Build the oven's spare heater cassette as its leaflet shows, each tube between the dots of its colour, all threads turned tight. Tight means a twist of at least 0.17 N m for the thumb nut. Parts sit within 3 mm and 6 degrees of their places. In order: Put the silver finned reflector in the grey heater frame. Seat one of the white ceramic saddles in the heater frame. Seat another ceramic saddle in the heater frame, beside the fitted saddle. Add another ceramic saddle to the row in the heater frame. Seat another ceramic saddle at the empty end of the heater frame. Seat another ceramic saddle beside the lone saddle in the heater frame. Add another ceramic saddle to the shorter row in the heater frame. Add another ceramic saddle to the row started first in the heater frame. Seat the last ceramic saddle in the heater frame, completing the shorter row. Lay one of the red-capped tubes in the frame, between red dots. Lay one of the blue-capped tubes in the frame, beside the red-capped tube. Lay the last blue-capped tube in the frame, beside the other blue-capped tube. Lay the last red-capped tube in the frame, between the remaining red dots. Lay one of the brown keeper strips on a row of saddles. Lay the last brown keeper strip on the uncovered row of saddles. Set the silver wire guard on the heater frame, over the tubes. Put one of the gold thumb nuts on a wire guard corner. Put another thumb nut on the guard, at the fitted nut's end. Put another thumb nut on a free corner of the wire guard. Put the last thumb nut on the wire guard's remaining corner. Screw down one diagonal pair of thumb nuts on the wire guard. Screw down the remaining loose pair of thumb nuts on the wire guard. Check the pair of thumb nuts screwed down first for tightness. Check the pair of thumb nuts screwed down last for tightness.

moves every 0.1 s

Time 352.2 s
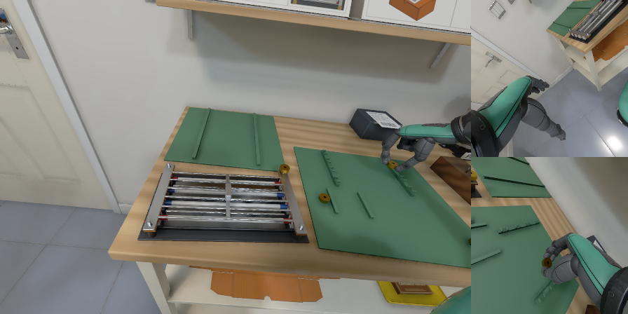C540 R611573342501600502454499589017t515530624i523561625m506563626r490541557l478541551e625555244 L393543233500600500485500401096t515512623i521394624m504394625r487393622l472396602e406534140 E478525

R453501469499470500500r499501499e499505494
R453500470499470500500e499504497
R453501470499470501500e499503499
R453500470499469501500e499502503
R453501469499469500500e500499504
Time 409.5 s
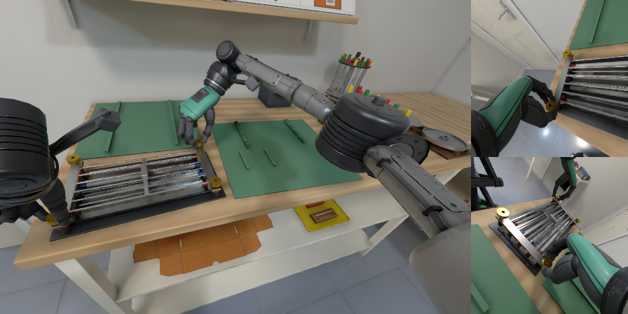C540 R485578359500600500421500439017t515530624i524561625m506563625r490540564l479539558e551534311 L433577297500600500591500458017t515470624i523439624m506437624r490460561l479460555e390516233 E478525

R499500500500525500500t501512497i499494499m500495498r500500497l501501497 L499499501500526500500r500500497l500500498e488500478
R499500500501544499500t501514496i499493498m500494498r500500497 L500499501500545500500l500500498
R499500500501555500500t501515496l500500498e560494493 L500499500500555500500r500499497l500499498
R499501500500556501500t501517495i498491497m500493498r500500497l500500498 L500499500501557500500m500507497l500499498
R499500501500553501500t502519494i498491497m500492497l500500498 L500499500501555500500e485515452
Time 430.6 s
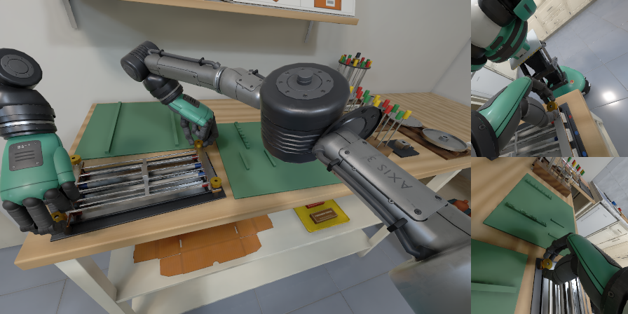C540 R486578360500600501600500503020t512527624i524561625m507563626r490543556l478542551e524526303 L433577296501600500454500589020t516473624i523439624m505437624r490457556l478459551e396526244 E478525

R500499499499473500500t501498500i500503500m500502499 L501499500500474501500t499501499i500496500m500497500
R501499499500460500500t502492499i500510500m500509499r500499504l500499503e541478511 L501499499500459501500t499506500i500491501m500492501r500502504l500500502e482501476
R501499499500453500500t502491499i500509500 L501499499500453500500t499507500i500492501l500501503
R500499498499451500500t502494500m500507501r500498507l501498506 L501499499500451500500t499505501i500493501m501494501r500502507l501502506e479499463
R499500498499450500500t501499501i500504501l500499504 L500500500500450500500t500502500
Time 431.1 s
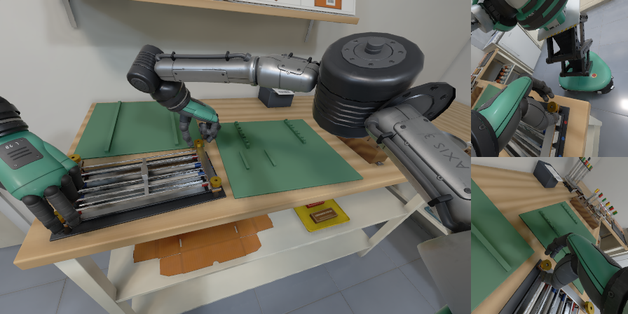C540 R486577360500600500576500565038t514519624i524571625m507573625r490542560l478540554e543517307 L433577296500600500409500542035t515479624i523429625m506429625r490459560l478460554e388527232 E478525

R499500499499451500500t501502501r500500504l500500503e546490502 L500499500501450500500r500500504l500500503e482499458
R500501499499451500500i500501500r500500502l500500502 L500500500501450500500r500500502l500500502
R500499499499451500500r500500502e546498498 L500500500501450499500r500500502l500500502e488497458
R500499499500450501500 L500500501501450499500r500500502
R500500499500450501500r500500502l500500501 L500499500501450500500
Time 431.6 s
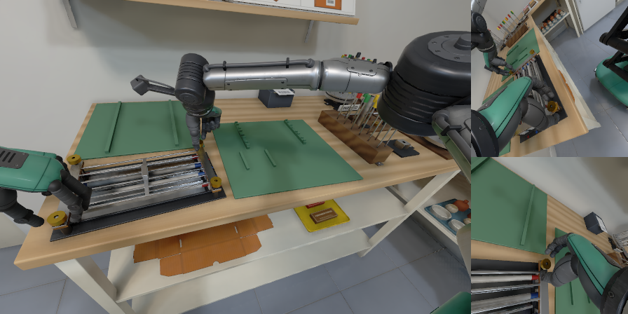C540 R485577359500600500497500600037t515521625i524573625m507573626r490541565l478540558e566515307 L433577297500600500410500456037t515479624i523428626m506428625r490459565l479460559e380526212 E478525

R500501499499452500500r500499501e535509495 L501499500501451500500
R499500500499453500500 L501499501501453500500e498494480
R499499500499454501500l501499501 L500500501501454500500r500501501
R500500500499456501500t500504500i500498500m500496500 L499499501501456500500t500498500i500503500m500503500
R501501500499466501500t500504499i500499500m500498499 L500500500500466499500t500497500i500502500m500502500
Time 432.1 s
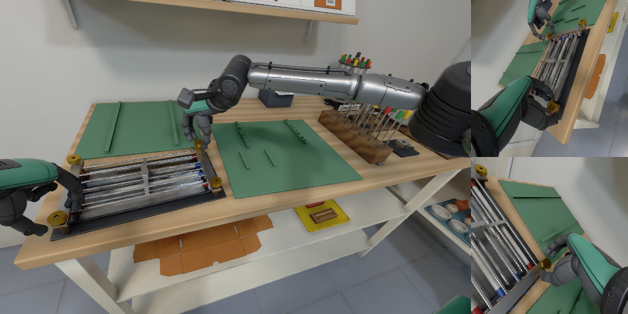C540 R485577359501600501424500565036t515521625i524572625m507573626r490540566l479539559e579521305 L433577297500600500472500404036t515479624i523428626m506428625r490460566l479460559e379523203 E478525

R500501501499478501500t501511498i499496499m499495498r500501498l500500498 L500500500500477500500t500490499i500505499m500505499r500500498l500500499e502493506
R499501500499489501500t500501500i499500500m500499500r500501500l500501500 L499501500500488500500t499500500i500501500m500501500r500500499l500501501
R500501499500495500500t500505499i500497500m500496500r500500499l500500499 Lt500495499i500504499m500504499l501500500
R500500500500499500500t500509498i500496500m500495499r500500497l500501498 L500501500500499500500t500503500i500499500m500499500r500500501l500500501
Rt500498500i501499500m500500501r500500501l500500501
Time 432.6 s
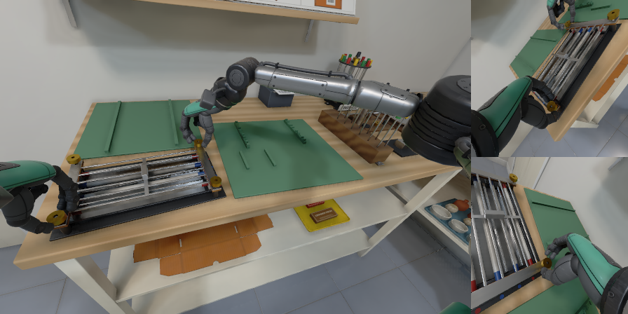C540 R485578359500600500412500547025t515528624i523569625m506567625r490540564l479539558e579524306 L433577297500600501494501400026t515473624i523433625m506432625r490460565l479461559e380521205 E478525

R500500500t499496501m500502501 Lt500502501
Rt499494501r500500502l500500502
R500500500500499500500t500500501i500498501m500497500r500500501l500500501 L500500499500501500500t500499500i500502500m500502500
R501499500501495502500t500508500i500492500m500493500 L501499499502505500500t500493500i500507500m500508500
R501499500502491503500t500512500i500489500m500494500 L501499498503509500500t500489500i500511500m500511500
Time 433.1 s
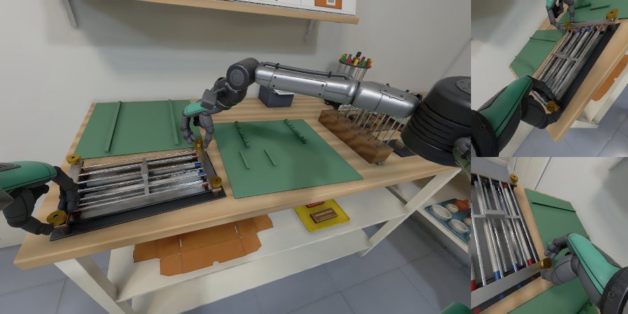C540 R485578359499600501411499545025t515526625i524567626m506566626r490540566l478539560e579525306 L433577297500600501491501400026t515474624i523433625m506433625r490460566l478461560e380522204 E478525

R501500499501489503500t500506500i500494500m500494500 L501500498503511500500t500496500i501500500m500501500
R500500499500489502500t500499500i500497500m500497500 L500500499502510499500t501488497i500502499m500502498r500499498l501500498
R500500500500493501500t501513496i499495498m500494497r500500499l500500499 L500500500501507499500t502478491i499506497m499508495r500500497
Rt502524491i498490496m499489494r500500497l501500497 Lt503471488i498512496m499513494l501500497
R500500500t502529489i498489496m499488494 Lm499513494r500500497
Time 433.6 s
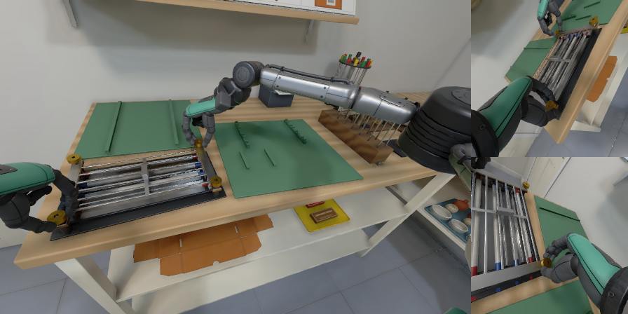C540 R486578359496600502405496532016t516530625i524560625m506562625r490540565l479539559e580527306 L433578296501600504477504403015t516468624i523439624m506436624r490460564l479461558e379524201 E478525

Rr500500497 Lt502472488i498511496m499516493r500500497l501500498
Rt501528489i498488495m499487494r500500497l501500498 Lr500500497l500500498
R499499501500501500500l500500498 L500499502500501500500m500515494r500500497l500500498
R500499501500507500500i497488496r500500497l500500498e501494499 L500499501500507500500r500500497l500500498
R500499501500514500500t501527490r500500497l500500498 L500499501500513500500
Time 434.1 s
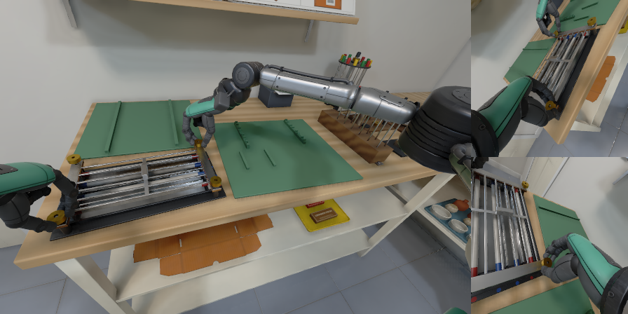C540 R485578359496600501407496536015t516531624i524560625m505561625r490540561l479540555e580527306 L433578296501600504474504404014t516468624i523440624m506437624r491460560l479461554e379524201 E478525

R500499501500519500500 L500499501500517500500r500499498l500499498
R500500501501520500500t502526490i498489496m501488495r500501497l500501498 L500499501500518500500t500474490i499509497m499513495r499499498l500499498
R500500501501520500500t502525491i498490496l500501498e502488497 L500499501501518500500t500472488i499511496m499514494
R500500501501519500500t502524491m501489495l500501498 L500499501501518500500r499499499l500499499
R500500502500519500500i498491497r499501499 L501499501500519500500t499471488r500499499l500499499
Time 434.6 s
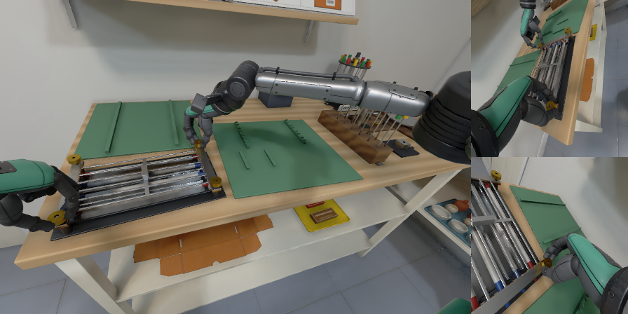C540 R485578359497600503423496564016t514530624i523560625m507562626r491541557l479541552e581522305 L433578296502600504445505416014t517468624i523440624m505438625r490459557l479459552e379525201 E478525

R501500502500519500500t503523492r499501499l500501499 L501499501500519500500t499472488
R501500502500520500500i499492497 L501499501500518500500
R501500501501520500500e492491501 L500499501500518500500t498472488i498509497r500498499e501497509
R501500501501519500500t504523492r500502499 L500500501500519500500
R501499501500519500500 L501499501500519500500
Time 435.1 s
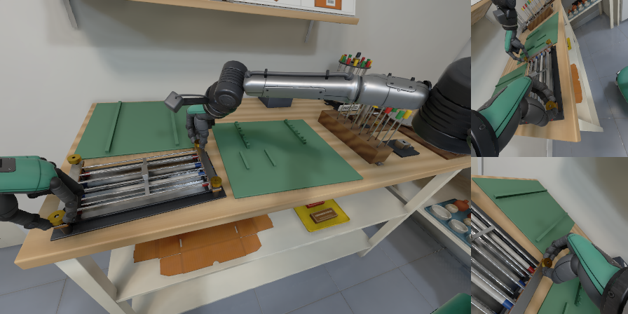C540 R485578359498600504449495586015t512531624i524559625m507563626r490542556l478542551e578518305 L433577296504600503421505439014t517468624i523440624m505438625r490457556l478459551e379525205 E478525

R501499502500519500500t506523492 L501500501499518500500
R501500502500519500500 L501500501499518500500t497473488m501513494
R501499501500519500500t507524491i498492497m498487494 L501500501500519500500
R501499501500520499500e484493502 L501500501500519500500
R501499501500520499500 L501500501500519500500
